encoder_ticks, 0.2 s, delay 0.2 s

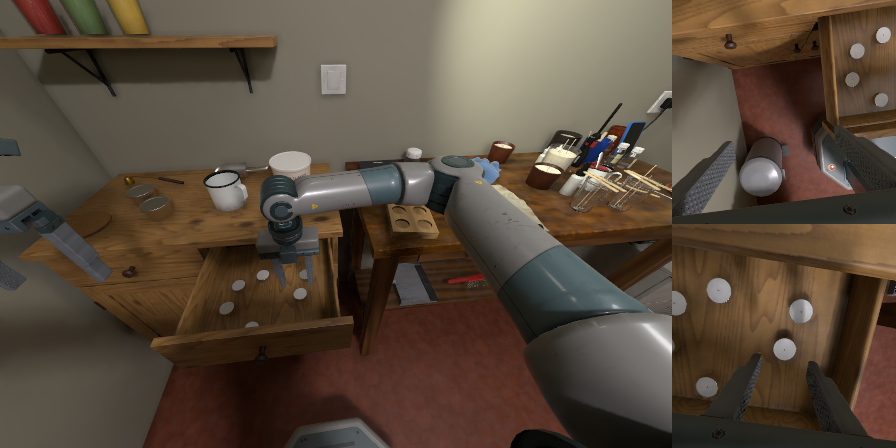R joints 87 11 -90 108 -93 91 -83, 491 51 90, 0 -1 -100, 0 -100 1, 58. L joints 109 78 -84 123 107 -108 48, 423 439 266, 0 0 -100, 0 -100 0, 128. Torso joints 610. Base. Head -7 41. Camera 139 -8 590, 74 -9 -66, -12 -99 0
3037,2171,1025,3276,987,3080,1108,58,3284,2936,1092,3449,3265,821,2594,128,610,0,0,2048,1968,2519

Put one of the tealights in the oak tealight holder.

3003,2172,997,3261,941,3055,1093,58,3284,2936,1092,3449,3265,821,2594,128,611,0,0,2048,1968,2519
